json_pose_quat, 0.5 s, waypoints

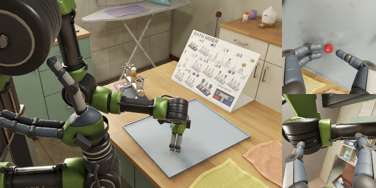R 76 -220 1404, -72 3 69, -69 2 -72, 126, tips 0 -75 146, 12 74 147, -12 74 147. L 464 192 877, 1 3 -100, 43 90 3, 32, tips 0 25 129, 12 -24 130, -12 -24 130. Base. Camera 220 -660 1666, 10 84 -53, 99 -11 0
{"right": {"position": [0.076, -0.220, 1.404], "rotation": [0.662, -0.283, -0.271, 0.639], "gripper": 0.126, "thumb": [0.000, -0.075, 0.146], "index": [0.012, 0.074, 0.147], "middle": [-0.012, 0.074, 0.147]}, "left": {"position": [0.464, 0.192, 0.877], "rotation": [0.001, 0.219, 0.976, 0.013], "gripper": 0.032, "thumb": [0.000, 0.025, 0.129], "index": [0.012, -0.024, 0.130], "middle": [-0.012, -0.024, 0.130]}, "base": [0.000, 0.000, 0.000]}

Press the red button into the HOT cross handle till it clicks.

{"left": {"position": [0.464, 0.192, 0.868], "rotation": [0.003, 0.219, 0.976, 0.013], "gripper": 0.027, "thumb": [0.000, 0.022, 0.130], "index": [0.012, -0.020, 0.131], "middle": [-0.012, -0.020, 0.130]}}
